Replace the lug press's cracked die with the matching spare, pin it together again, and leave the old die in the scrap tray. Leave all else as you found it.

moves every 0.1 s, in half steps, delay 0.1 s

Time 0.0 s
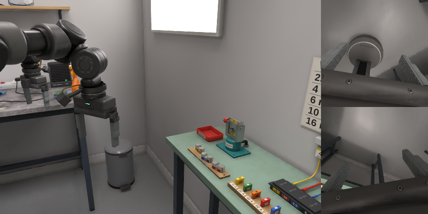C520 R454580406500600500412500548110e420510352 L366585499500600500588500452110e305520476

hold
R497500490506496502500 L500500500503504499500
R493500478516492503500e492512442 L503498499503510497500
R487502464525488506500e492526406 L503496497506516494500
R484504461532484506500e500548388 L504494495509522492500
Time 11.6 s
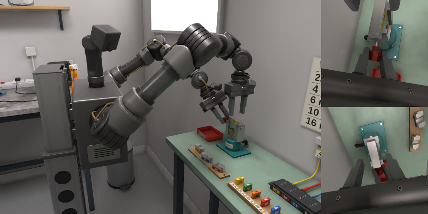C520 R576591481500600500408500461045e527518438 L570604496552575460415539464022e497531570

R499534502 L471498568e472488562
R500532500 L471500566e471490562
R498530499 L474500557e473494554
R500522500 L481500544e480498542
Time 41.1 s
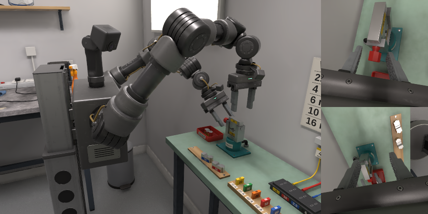C520 R571576456500600500408500461060e516508421 L572604492552575460415539464050e498533567

L487484513e485480508
L475468523e474468521
L463452536
L456444544
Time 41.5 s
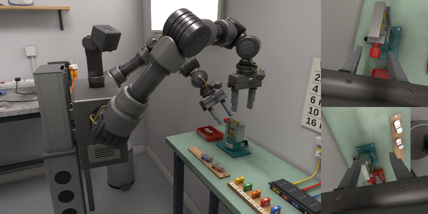C520 R572576456500600500408500461060e516508421 L570601495552575460415539464050e495529569

L452440547
L456444544
L463454534
L475468525502502501500
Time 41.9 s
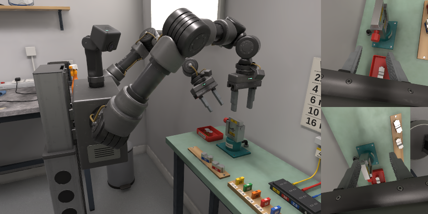C520 R571576456500600500408500461060e516508421 L560589504552575460415539464050e486521580

L487484514
L496494505
hold
hold
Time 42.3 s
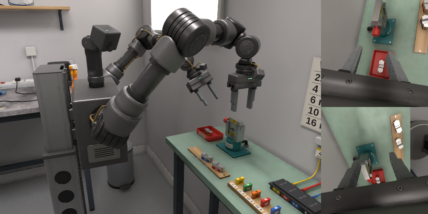C520 R571576456500600500408500461060e516508421 L557585507552575460415539465050e482519583

hold
hold
hold
hold
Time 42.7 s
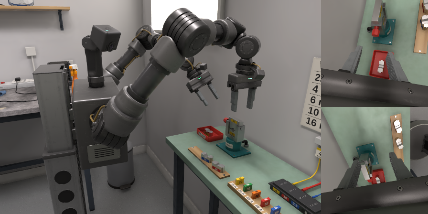C520 R571576456500600500408500461060e516508421 L557585507552576460415539465050e482519583

hold
hold
hold
hold
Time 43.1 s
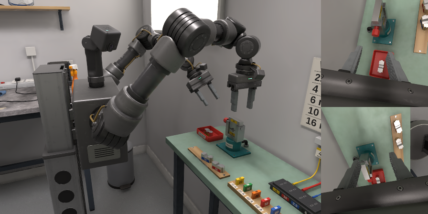C520 R571576456500600500408500461060e516508421 L557585507552576460415539465050e482519583

done
